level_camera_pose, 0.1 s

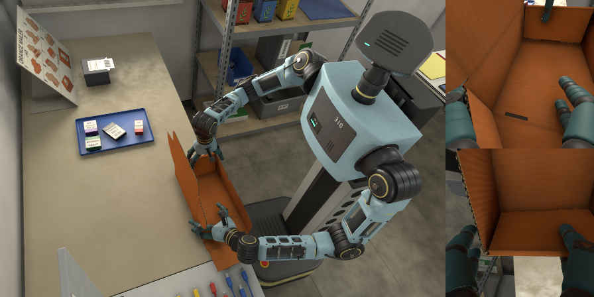R 54 974 708, 8 99 6, -93 10 -36, 111, tips 19 -66 131, 19 62 133, -19 66 131, -19 -66 131. L 73 1013 476, -54 50 67, 79 3 61, 104, tips 19 60 131, 19 -60 131, -19 -60 131, -19 60 131. Base. Camera 1794, 10 78 62, 99 -13 0
R514744427508599506407510464111t500500500i500500500m500500500r500500500 L518753369446550567579503561104t500500500i500500500m500500500r500500500 B500500500

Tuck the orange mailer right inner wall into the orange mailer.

R513741425522597509406523475112i500501500 L518756369443551565578509561102i500502501r500466503
